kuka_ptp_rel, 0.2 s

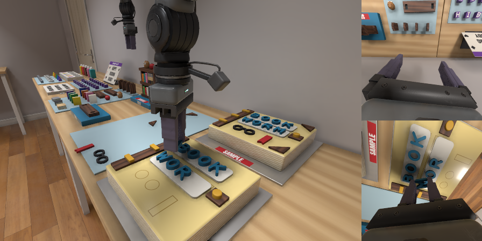R joints 61 91 -107 109 -45 -13 -27, 244 -511 100, 0 0 -100, -77 -63 0, 30. L joints -48 129 19 110 -49 12 138, 429 405 267, 0 0 -100, 0 100 0, 94. Torso joints 771. Base. Camera 89 -811 287, 45 80 -39, 87 -50 -1

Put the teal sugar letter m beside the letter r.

R: PTP_REL {A1 -0.77, A2 1.37, A3 0.56, A4 -5.93, A5 1.03, A6 4.86, A7 8.83}
R: GRIP(26.0)
